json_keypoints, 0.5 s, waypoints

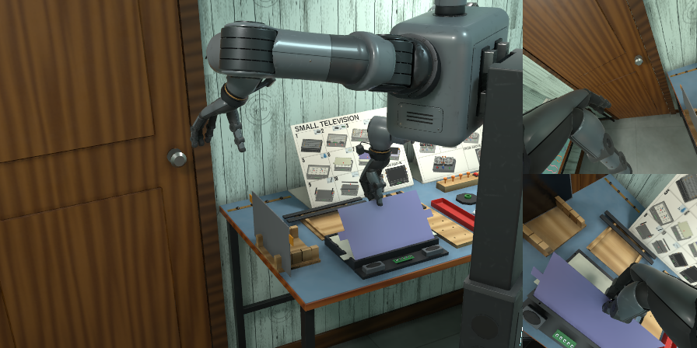R 319 -237 145, -47 25 -85, 76 -39 -53, 0, tips 16 41 123, 24 53 125, 6 52 124, -14 43 56. L 529 199 437, 0 1 -100, -100 0 0, 96, tips 17 13 122, 29 -106 123, 6 -107 125, -18 -107 121. Base. Camera -432 1310 968, 56 -73 -39, -81 -59 -5
{"right": {"points": [374.8, -267.1, 247.0, 311.3, -233.4, 150.5, 326.4, -241.1, 139.9], "thumb": [16.4, 40.6, 123.0], "index": [24.0, 52.7, 124.5], "middle": [5.6, 52.2, 124.3], "ring": [-13.6, 43.3, 56.2]}, "left": {"points": [529.0, 198.0, 556.6, 471.1, 199.0, 436.6, 587.1, 198.9, 436.7], "thumb": [16.9, 12.7, 122.0], "index": [29.1, -106.0, 123.5], "middle": [5.6, -106.9, 124.6], "ring": [-18.0, -107.0, 121.0]}, "base": [0.0, 0.0, 0.000]}

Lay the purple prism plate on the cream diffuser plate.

{"right": {"points": [400.2, -281.9, 218.5, 332.7, -245.8, 125.5, 347.4, -253.2, 114.1], "thumb": [19.7, 61.3, 113.9], "index": [23.1, 40.0, 119.0], "middle": [5.6, 44.1, 120.5], "ring": [-13.5, 43.3, 56.2]}, "left": {"points": [529.3, 198.1, 556.5, 471.4, 199.1, 436.5, 587.4, 199.0, 436.6]}}
